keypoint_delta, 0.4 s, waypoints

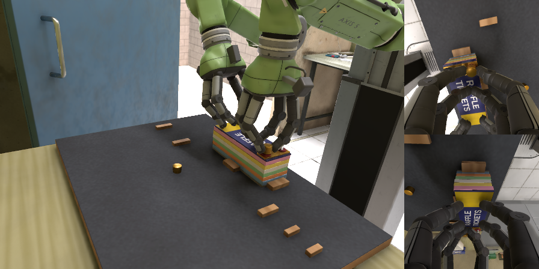R 81 237 578, 28 86 -42, 83 0 56, 23, tips 18 -20 147, 18 20 147, -18 20 147, -18 -20 147. L 121 239 487, 0 100 0, -95 0 -31, 11, tips 19 13 147, 18 -14 147, -18 -6 146, -18 6 146. Base. Camera 1235, 2 43 90, 100 -6 0

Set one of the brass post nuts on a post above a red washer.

R500506501495500495508499504t501498500i500504502m500500500r500500500 L503500501493500504507500494t500503500i500497500m500497500r500503500 B500500500
